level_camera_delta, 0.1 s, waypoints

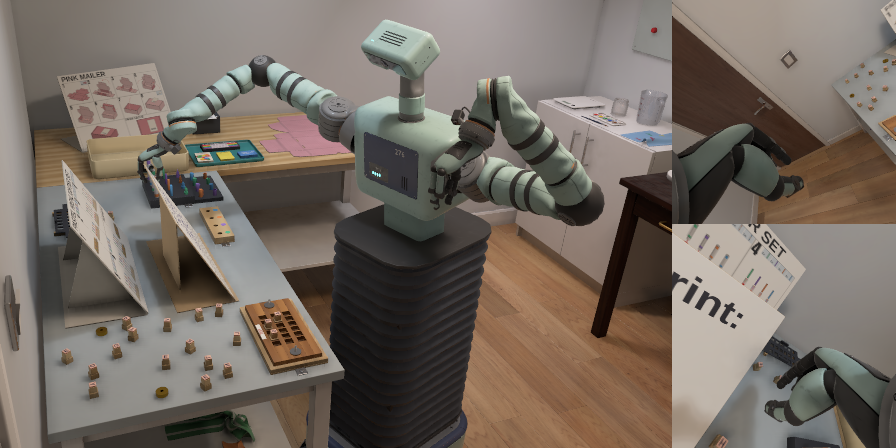R -501 798 1855, 0 100 0, -100 0 3, 10, tips 12 23 104, 13 55 106, 6 37 62. L 220 498 1124, 0 100 0, 73 0 68, 10, tips 13 -23 105, 13 -56 106, 6 -36 62. Base. Camera 970, 2 44 90, 100 -5 0

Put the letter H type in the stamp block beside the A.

R517547507498499500501t501500500i500499500m500500499 L501500501500500500501t500500500i500500500m500500500 B500501500
